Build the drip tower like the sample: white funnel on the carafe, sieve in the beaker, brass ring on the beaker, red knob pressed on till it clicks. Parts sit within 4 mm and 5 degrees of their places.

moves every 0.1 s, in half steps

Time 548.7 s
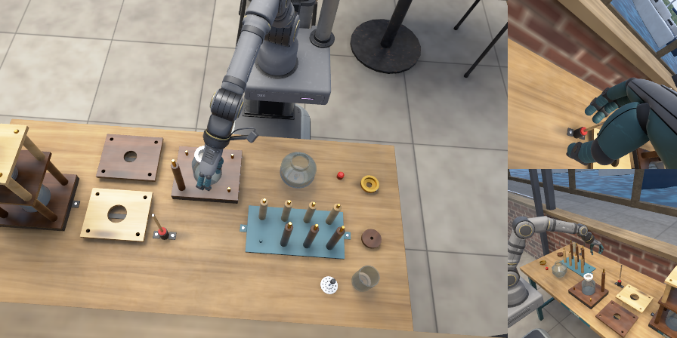C563 R480738359500600500454500411039t513514605i518565605m503565606e515672456

R625506436500468500500
R625510436500468500500
R624512438500470500500e511524461
R623514439500470500500
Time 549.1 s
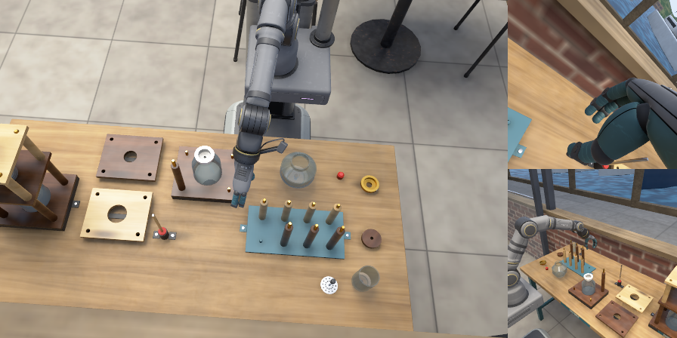C563 R501739349499600500470500405039t513514605i518565605m503565606e518674450

R623520439500470500500
R620524442498470499500
R610530450498474499500
R593534459498478499500
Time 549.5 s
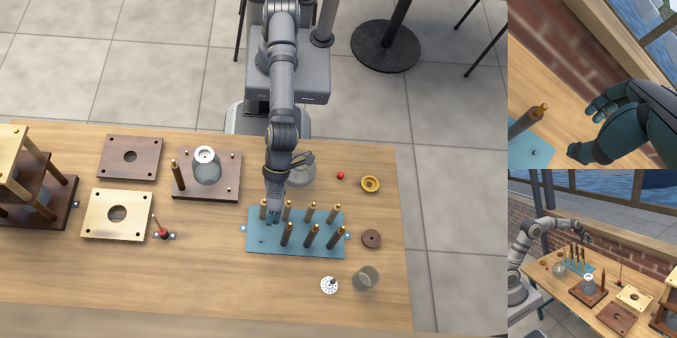C563 R520743339500600500486500401039t513514605i518565605m503565606e520680442

R564540471500484500500
R539548481500490500500
R519554492
R507556498
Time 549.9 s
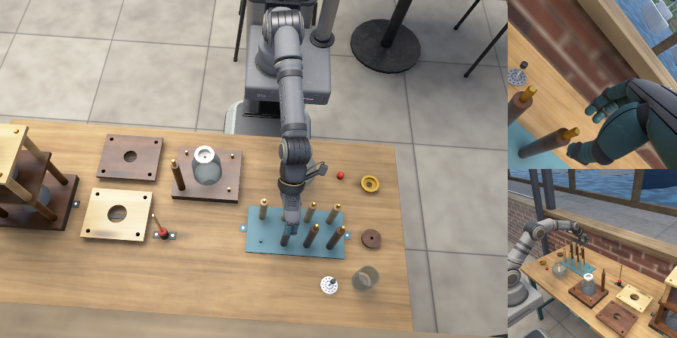C563 R529750335499600500493500400039t513514605i518565605m503565606e523685438

R501558498
R500556500
R498556499
R499554502
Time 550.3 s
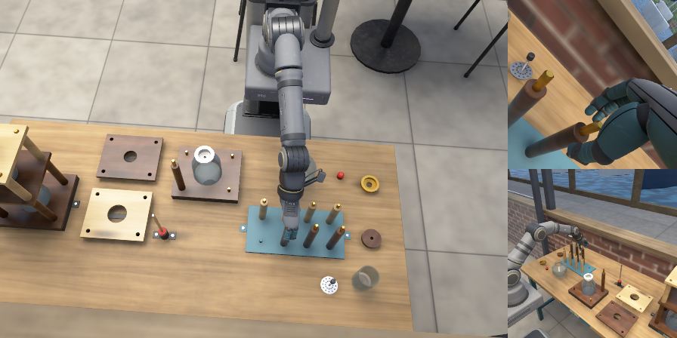C563 R529760335500600500494500400039t513514605i518565605m503565606e523687435

R497540500
hold
hold
hold
